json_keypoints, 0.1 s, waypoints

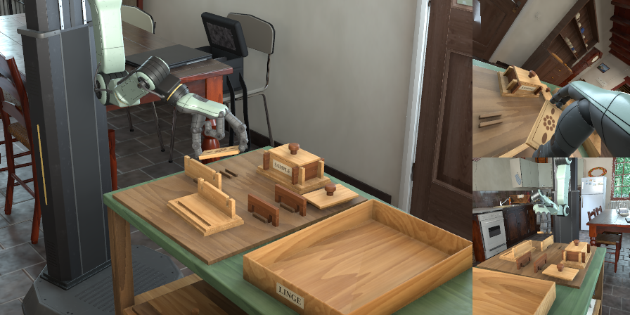R 568 -75 134, 29 -1 -96, 86 44 26, 103, tips 19 -4 148, 31 118 150, 8 118 150, -14 51 67. Base. Camera 1750 -1532 913, -56 73 -39, 79 61 0
{"arm": {"points": [533.0, -73.6, 249.2, 515.1, -102.1, 118.6, 621.3, -48.5, 150.4], "thumb": [19.2, -4.0, 148.4], "index": [30.8, 118.1, 150.1], "middle": [7.9, 118.3, 149.8], "ring": [-14.0, 50.8, 67.5]}, "base": [0.0, 0.0, 0.000]}

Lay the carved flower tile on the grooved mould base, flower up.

{"arm": {"points": [553.9, -115.2, 255.9, 534.6, -131.3, 126.6, 636.8, -105.8, 153.9], "thumb": [19.3, 7.7, 150.4], "index": [30.0, 112.6, 151.1], "middle": [7.9, 112.9, 150.0], "ring": [-14.2, 50.9, 67.3]}, "base": [0.5, 0.0, 0.000]}
